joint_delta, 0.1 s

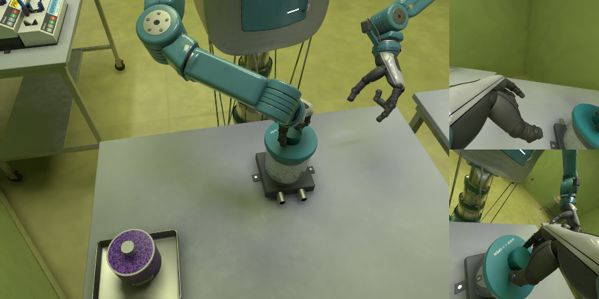R joints 68 23 -76 67 104 -77 -82, 462 -82 186, 0 0 -100, -47 88 0, 36, tips 15 12 124, 16 82 126, 6 44 74. L joints 49 53 -78 121 5 -48 125, 462 116 215, 23 -67 -71, -95 -32 0, 50, tips 15 -2 124, 15 -91 125, 7 -44 74. Torso joints 432. Base. Camera 915 -379 810, -58 16 -80, 29 96 -3

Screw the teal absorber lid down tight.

R547391453330527346234501t499500500i500500500m500500500 L501501500501501500500500t500500500i500500500m500500499 B500500500
